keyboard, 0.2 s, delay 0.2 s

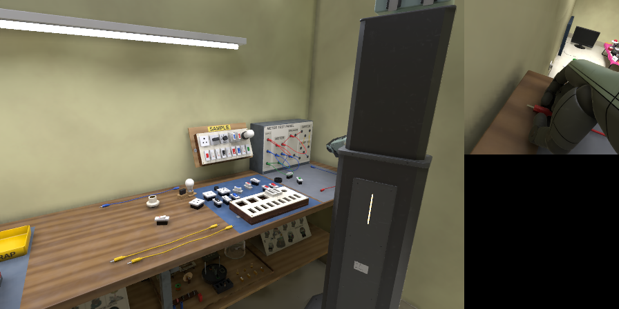R 785 553 1460, 36 91 20, 55 -3 -83, 8, tips 23 37 128, 24 76 131, 8 52 89, -13 48 80. Base. Camera 551, 0 26 96, 100 0 0

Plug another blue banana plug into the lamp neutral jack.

> x6 index 1 -2 0
